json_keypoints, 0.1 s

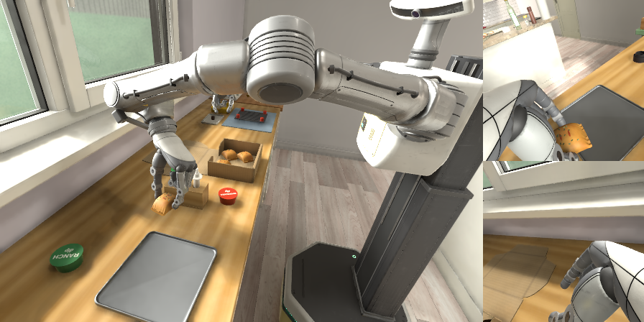R 684 -226 128, -20 68 -71, 98 10 -18, 23, tips 14 24 134, 16 78 136, 7 47 80, -11 44 71. L 632 416 112, 10 30 -95, 95 -32 0, 24, tips 14 -22 134, 17 -77 135, 7 -48 73, -11 -45 65. Base. Camera 400 825 468, 15 -86 -48, -98 -21 7
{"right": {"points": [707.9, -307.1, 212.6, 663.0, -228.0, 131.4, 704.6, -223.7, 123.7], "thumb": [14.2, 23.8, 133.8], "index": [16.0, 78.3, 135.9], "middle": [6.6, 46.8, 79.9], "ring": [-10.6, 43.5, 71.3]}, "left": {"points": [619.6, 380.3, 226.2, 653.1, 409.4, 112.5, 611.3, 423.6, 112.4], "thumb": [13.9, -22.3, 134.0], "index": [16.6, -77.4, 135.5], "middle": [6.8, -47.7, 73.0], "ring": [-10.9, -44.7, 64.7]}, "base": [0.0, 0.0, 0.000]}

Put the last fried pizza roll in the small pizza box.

{"right": {"points": [707.9, -307.2, 212.5, 663.1, -228.1, 131.3, 704.7, -223.9, 123.6], "thumb": [14.6, 23.9, 133.8], "index": [15.9, 77.8, 135.8], "middle": [6.5, 47.0, 79.5], "ring": [-10.6, 43.8, 71.7]}, "left": {"points": [606.1, 339.9, 257.9, 632.5, 365.4, 142.7, 606.8, 378.5, 143.3], "thumb": [13.8, -26.7, 133.1], "index": [17.0, -73.2, 134.7], "middle": [6.8, -47.8, 73.0], "ring": [-10.9, -44.7, 64.6]}, "base": [0.1, 0.0, 0.000]}
